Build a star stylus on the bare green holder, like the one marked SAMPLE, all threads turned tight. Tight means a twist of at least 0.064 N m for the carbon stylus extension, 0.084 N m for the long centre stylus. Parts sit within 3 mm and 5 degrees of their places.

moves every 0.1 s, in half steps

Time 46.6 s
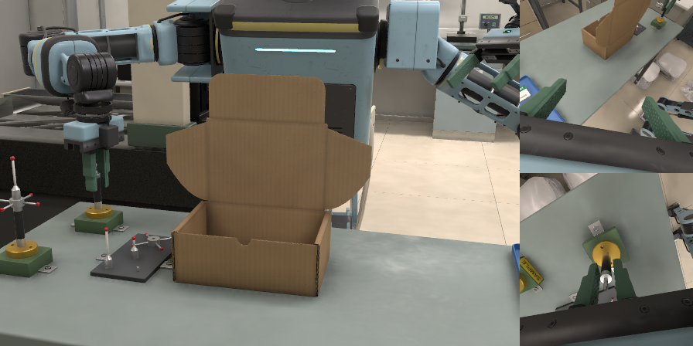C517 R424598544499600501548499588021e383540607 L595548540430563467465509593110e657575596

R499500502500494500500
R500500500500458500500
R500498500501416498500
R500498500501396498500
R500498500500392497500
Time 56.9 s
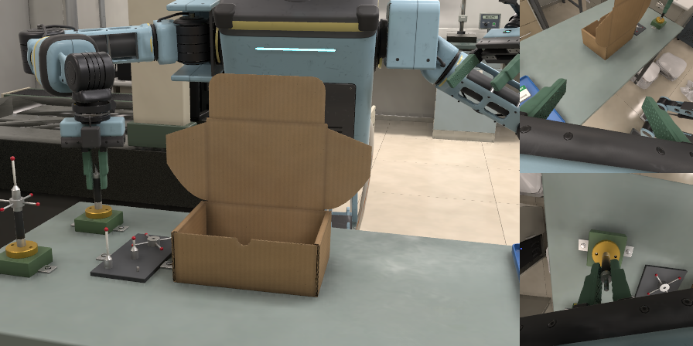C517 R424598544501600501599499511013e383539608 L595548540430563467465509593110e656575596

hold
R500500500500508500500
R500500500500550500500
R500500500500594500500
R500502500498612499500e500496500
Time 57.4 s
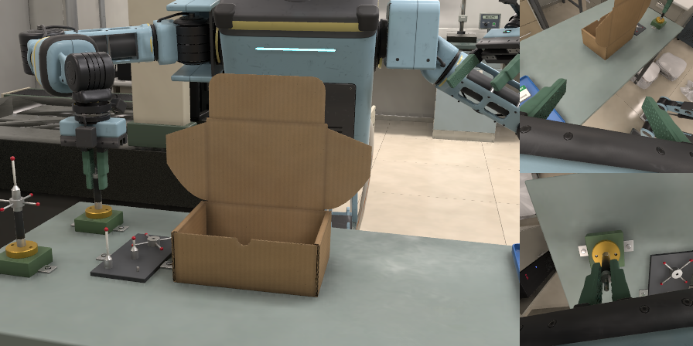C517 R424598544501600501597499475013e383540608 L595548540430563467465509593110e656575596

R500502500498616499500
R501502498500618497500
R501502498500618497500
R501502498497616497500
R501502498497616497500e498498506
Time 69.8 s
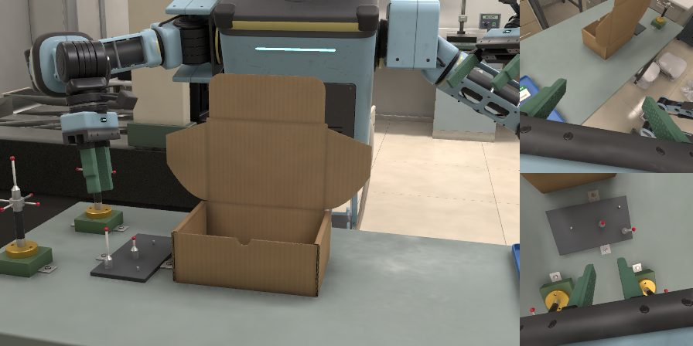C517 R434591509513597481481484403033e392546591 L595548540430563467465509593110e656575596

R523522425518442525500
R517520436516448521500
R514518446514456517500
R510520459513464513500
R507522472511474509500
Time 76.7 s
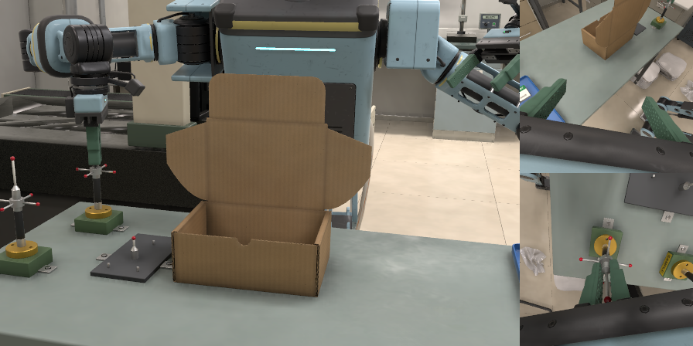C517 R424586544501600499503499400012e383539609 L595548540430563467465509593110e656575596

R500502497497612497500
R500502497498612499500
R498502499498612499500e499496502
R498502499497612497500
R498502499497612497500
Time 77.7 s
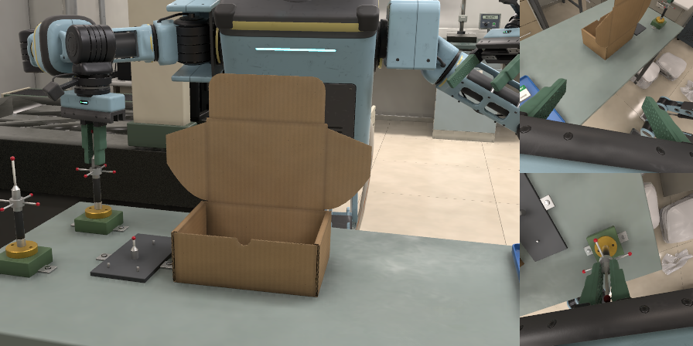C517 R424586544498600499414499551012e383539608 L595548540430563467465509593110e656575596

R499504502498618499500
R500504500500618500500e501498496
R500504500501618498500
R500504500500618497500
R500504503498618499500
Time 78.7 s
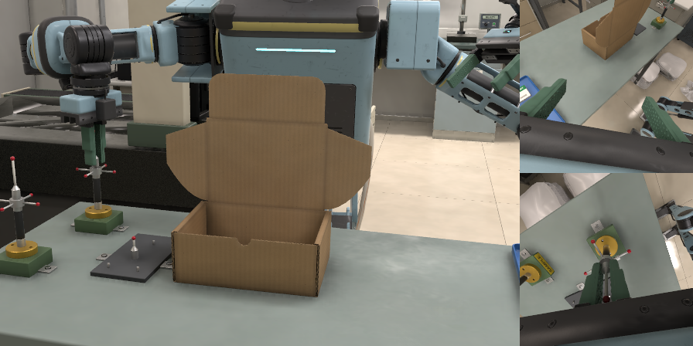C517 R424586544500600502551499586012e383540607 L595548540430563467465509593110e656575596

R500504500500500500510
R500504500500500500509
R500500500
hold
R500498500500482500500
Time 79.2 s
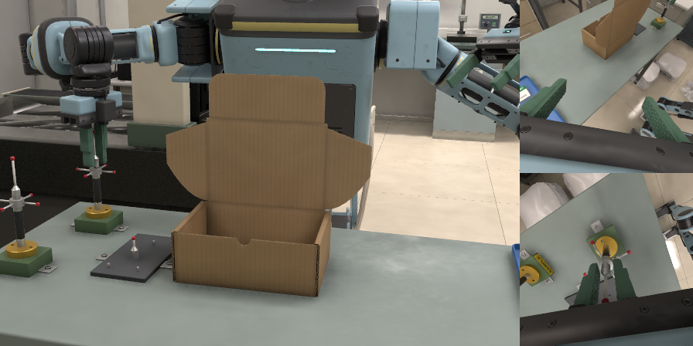C517 R424587544499600502551499586021e383540607 L595548540430563467465509593110e656575596

R500500500500440500500e500492500
R501500498500404497500
R501498498500392497500
R500498500500390500500
R500500500500390500500
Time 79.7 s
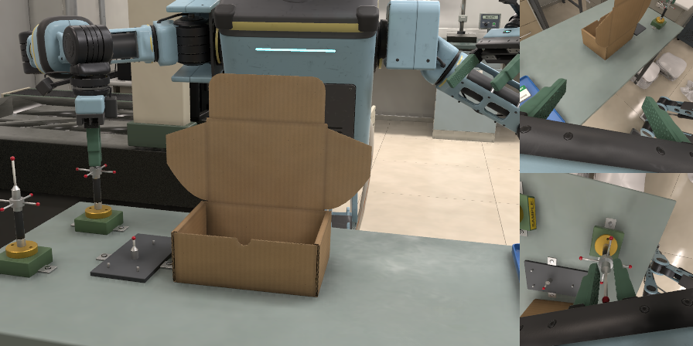C517 R424586544500600501473499596021e383540607 L595548540430563467465509593110e656575596

R500500500500390500500
R500500500500390500500e500494500
R500500500500390500500
R498500499500390500500
R500500500500390500500
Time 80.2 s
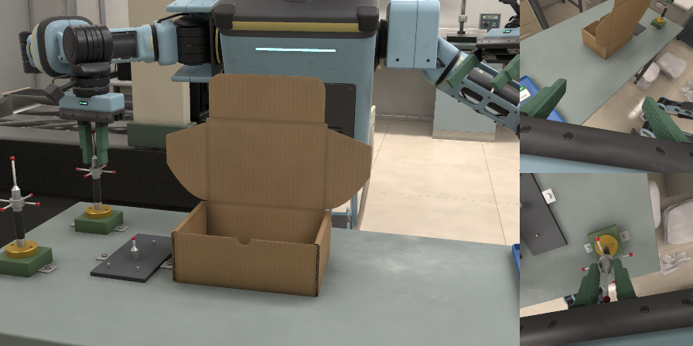C517 R424586544500600501403500526021e383540608 L595548540430563467465509593110e656575596

R500500500500390500500
R500500500500390500500e500496500
R500500500500390500500
R500500500500390500500
R500500500500390500500
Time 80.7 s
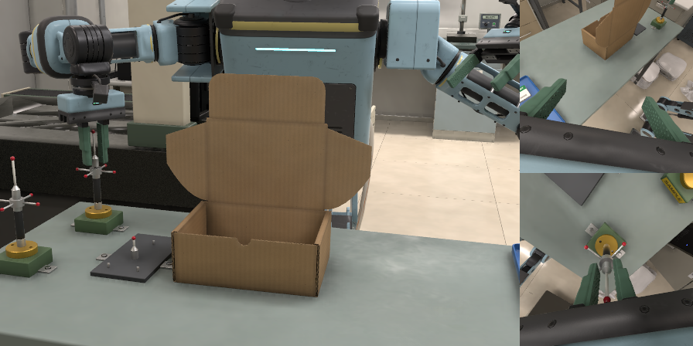C517 R424586544500600501429501429021e383540608 L595548540430563467465509593110e656575596

R500500500500390500500
R500500500500390500500e499494502
R500500500500392500500
R500498500500390500500
R500500500500390500500
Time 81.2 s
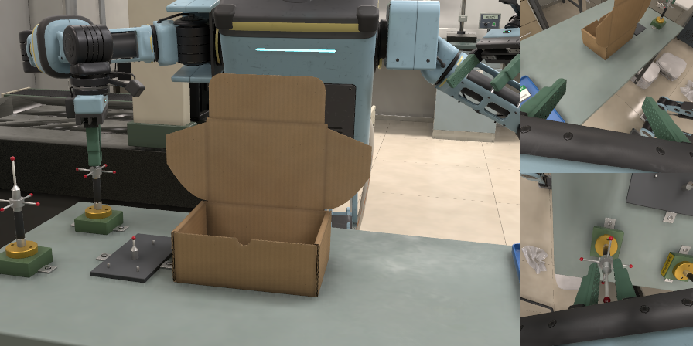C517 R424586544501600501524501403021e383539608 L595548540430563467465509593110e656575596

R500502500500390500500
R500502500500390500500
R500500500500392500500e500494500
R500498500499390502500
R500498500499390502500
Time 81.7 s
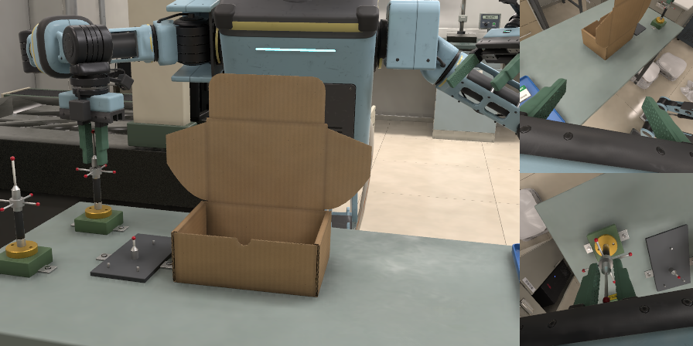C517 R424586544501600500596499472021e383539608 L595547540430563467465509593110e656575596

R500502500502408501500
R500502500502450501500
R500500500
hold
hold
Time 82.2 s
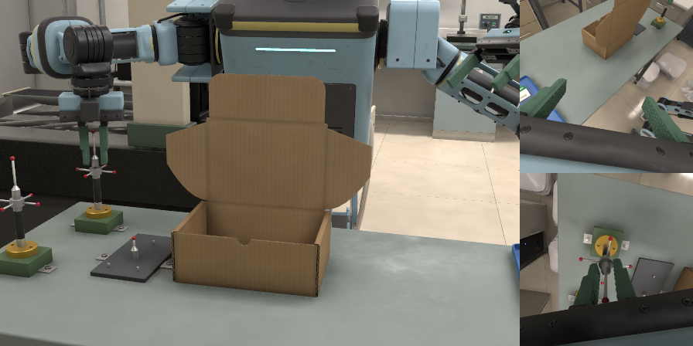C517 R424586544500600501599500514021e383540608 L595548540430563467465509593110e656575596

R500500500500500500479
hold
hold
hold
R500500500500520500500
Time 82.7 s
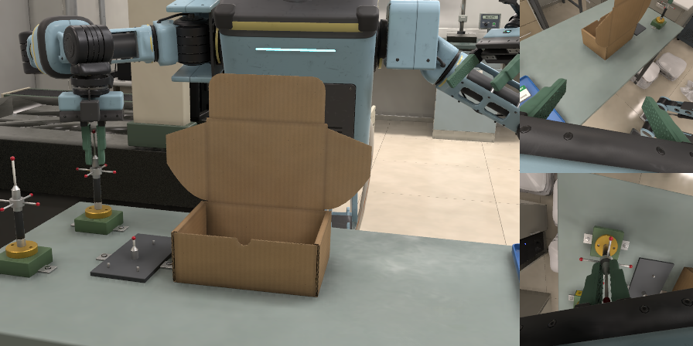C517 R424586544500600501599500514012e383540608 L595548540430563467465509593110e656575596

R498500499498564499500
R500500497498600499500e499496502
R500500497498616499500
R500502497498618499500
R498502499497618497500
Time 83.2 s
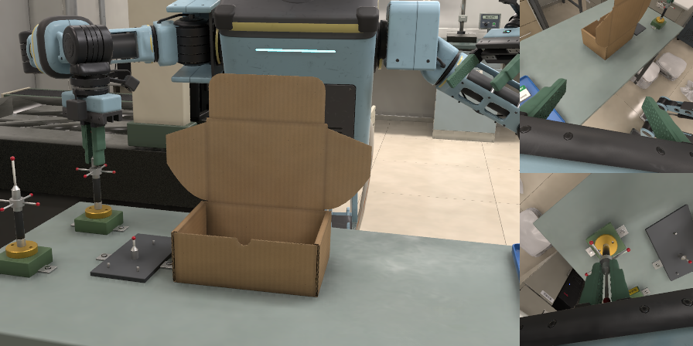C517 R424586544501600501575500433012e383540608 L595548540430563467465509593110e657575596

R498502499497618497500e499496504
R498502499497616497500
R500502497497612497500
R500502497498612499500
R498502499498614499500
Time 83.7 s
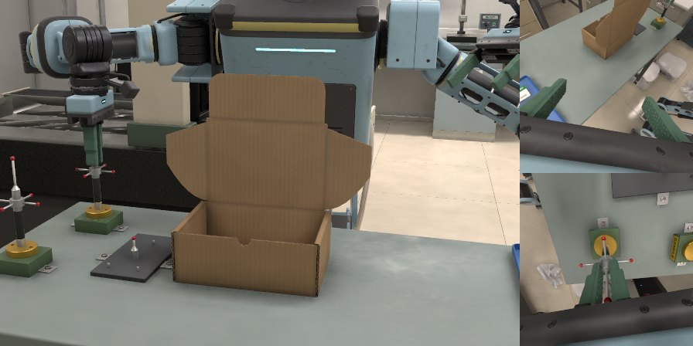C517 R423586544501600500476500403012e383540608 L595548540430563467465509593110e656576596

R498502499497612497500e499496504
R498502499497612497500
R498502499498612499500
R498502499498612499500
R497502500497612500500
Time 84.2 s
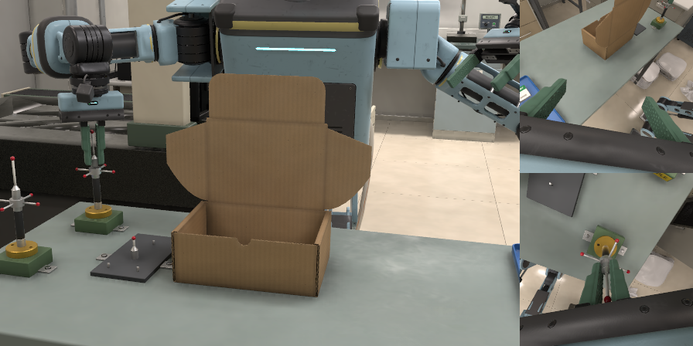C517 R423586544500600499404500473012e383540608 L595548540430563467465509593110e656576596

R499502502499614502500e499496502
R499502502500614500500
R499502502500612500500
R500502500498614499500
R500504500498616499500
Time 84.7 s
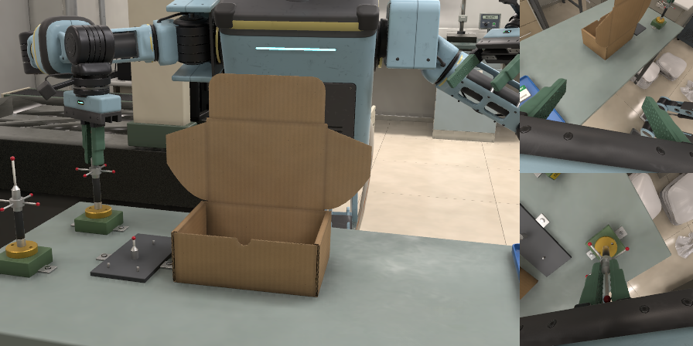C517 R423586544499600499430499571012e383540608 L595548540430563467465509593110e656575596

R500502500500618497500e499500502
R500502500500618497500
R502502501500618497500
R502504501498616499500e500498500
R500502500498582499500
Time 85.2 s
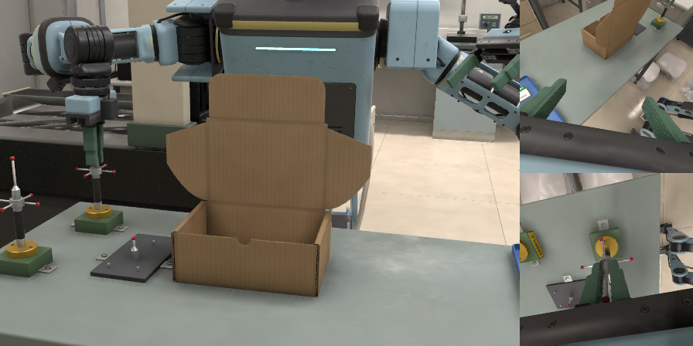C517 R423586544499600501533500595012e383540608 L595548540430563467465509593110e656575596

R500502500498536499500
hold
R500502500500500500500
hold
R500502500500498500510
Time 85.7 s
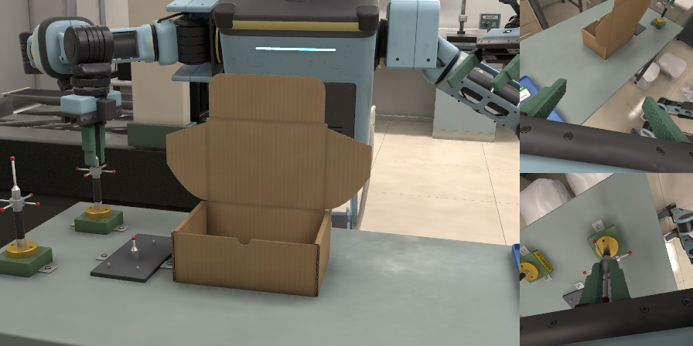C517 R423586544499600501547500588012e383540608 L595548540430563467465509593110e656575596

hold
hold
hold
R500500500500498500500
R500500500500468500500
R501498498501424498500
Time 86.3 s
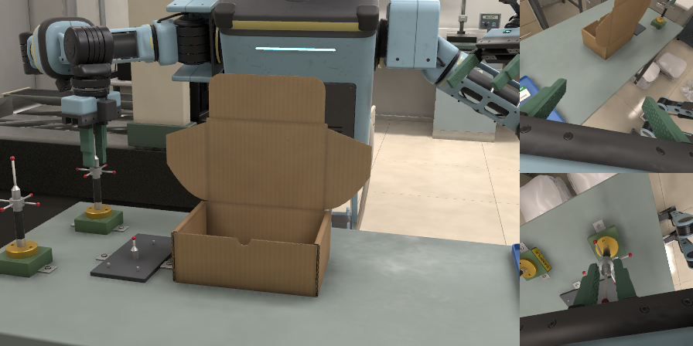C517 R423587544499600501538500592022e383540608 L595548540430563467465509593110e656575596

R501498498501398498500
R501498498501392498500
R500498500500390500500e499494502
R500500500500390500500
R500500500500392500500
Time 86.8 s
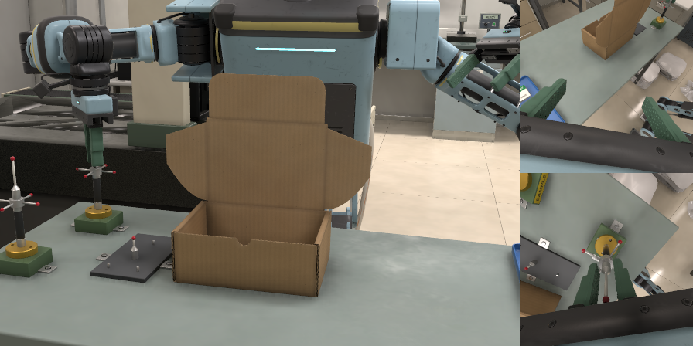C517 R424586544501600501443499582022e383540608 L595548540430563467465509593110e656575596

R498500499500392500500
R498500499500390500500
R500500500500390500500
R500500500500392500500e499494502
R500500500500392500500
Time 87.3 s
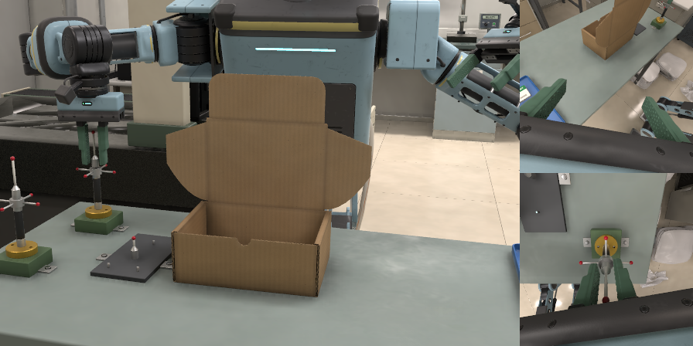C517 R424586544501600501400501494022e383540608 L595548540430563467465509593110e656576596

R500500500500392500500
R500500500500392500500
R500500500500390500500
R500500500500390500500e499496502
R500500500500390500500
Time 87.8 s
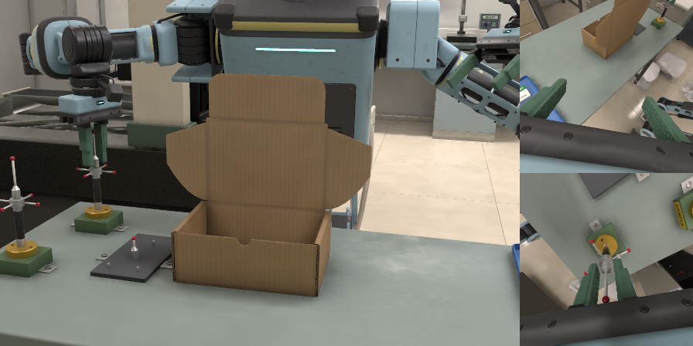C517 R424586544501600501454501411022e383540608 L595548540430563467465509593110e656576596

R500500500500392500500
R500500500500392500500
R500500500500392500500
R500500500500390500500e500494500
R500500500500390500500
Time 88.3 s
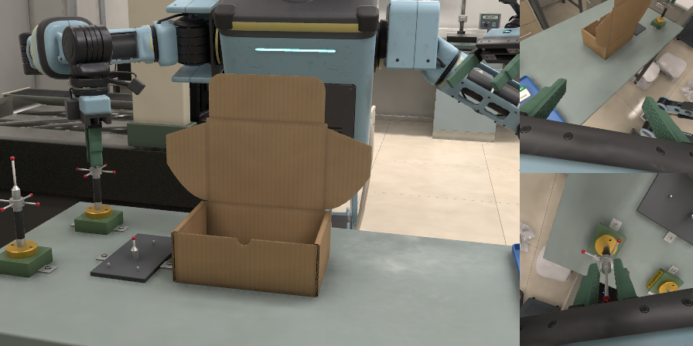C517 R424586544501600501553501415022e383540608 L595547540430563467465509593110e656575596

R500500500500392500500
R500502500500392500500
R500500500500390500500
R500498500499392502500
R500500500499424502500e500494500
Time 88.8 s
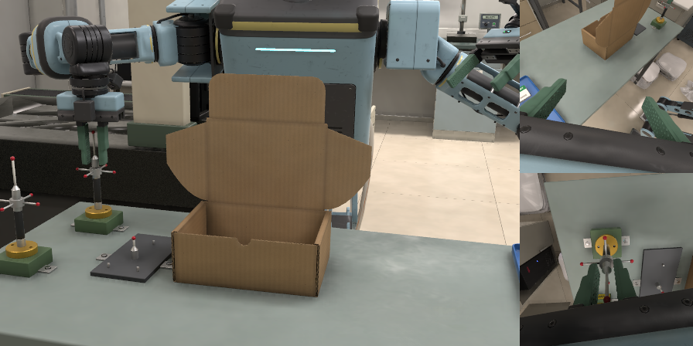C517 R424586544501600501600499500022e383540608 L595548540430563467465509593110e656576596

R500500500500468500500
R500500500500494500500
hold
hold
hold
R500500500500500500478
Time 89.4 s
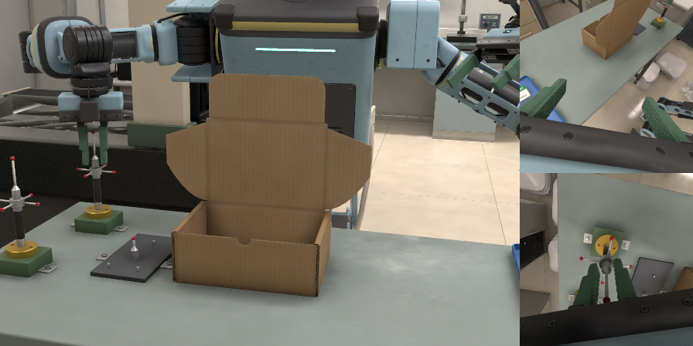C517 R424586544500600500599499514022e383539608 L595548540430563467465509593110e656575596

hold
hold
hold
R500500500500514500500
R500500500501560498500
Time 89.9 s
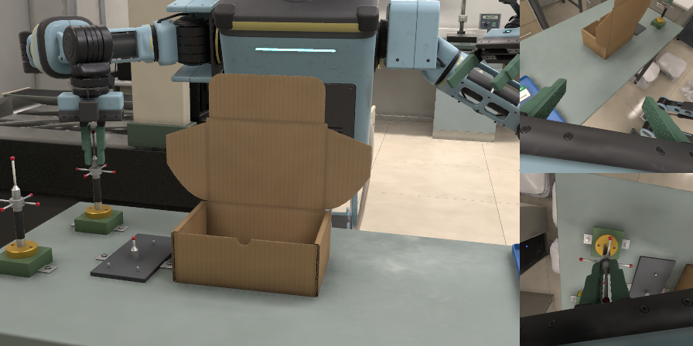C517 R424586544500600501600500505012e383539608 L595548540430563467465509593110e656575596

R500500500500600497500
R500500500498616499500
R500502500498616499500
R500502500500614497500e498498506
R500502500498612496500
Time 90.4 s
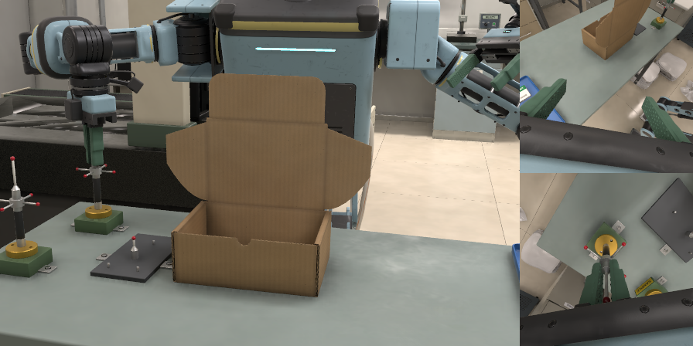C517 R424586544501600500552500415012e383540608 L595547540430563467465509593110e656575596

R500502500497614497500
R501502498498612499500
R501502498498612499500e499496502
R498502499498614499500
R498502499498612499500
